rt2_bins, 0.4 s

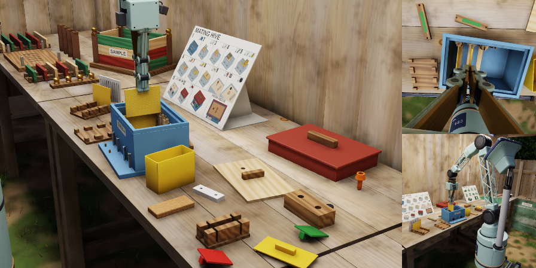R 467 -314 206, 1 0 -100, -67 -75 -1, 2. Base. Camera -807 -1092 634, 84 39 -37, 42 -91 0

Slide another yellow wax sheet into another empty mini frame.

0 128 128 120 128 128 128 255 128 128 128
